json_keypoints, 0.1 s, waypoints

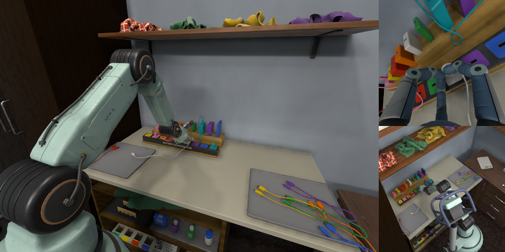R 700 8 76, 81 1 -59, -54 -37 -75, 1, tips 0 -1 134, 15 3 133, -9 4 132. Base. Camera -144 -360 551, 85 35 -40, 38 -93 0
{"arm": {"points": [602.6, 6.1, 147.0, 705.4, 11.7, 84.4, 693.8, 3.9, 68.3], "thumb": [0.0, -0.9, 133.5], "index": [14.8, 2.7, 132.8], "middle": [-9.2, 4.2, 132.0]}, "base": [0.0, 0.0, 0.000]}

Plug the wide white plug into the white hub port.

{"arm": {"points": [602.8, 6.7, 147.2, 707.3, 13.1, 86.9, 691.9, 2.6, 65.7], "thumb": [0.0, 14.9, 118.8], "index": [-9.7, -5.6, 113.9], "middle": [9.5, -5.2, 114.9]}, "base": [0.0, -0.2, 0.000]}
